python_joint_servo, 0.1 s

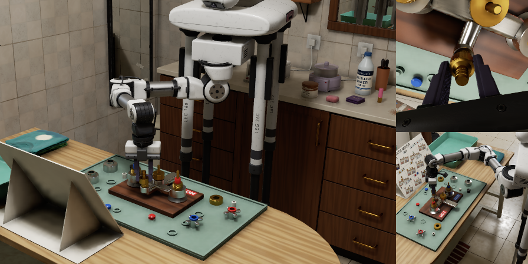R joints 61 90 -84 104 -87 95 -155, 731 -70 105, 0 2 -100, -32 95 2, 30. Torso joints 606. Base. Camera 2271 660 935, -88 -31 -36, -35 94 3
arm.servo_j([1.058, 1.574, -1.467, 1.815, -1.526, 1.652, -2.712])
arm.gripper.move(0.030)
torso.move(0.606)
base.move(0.000, 0.000, 0.000)

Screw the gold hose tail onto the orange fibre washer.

arm.servo_j([1.064, 1.572, -1.472, 1.824, -1.529, 1.653, -2.709])
arm.gripper.move(0.019)
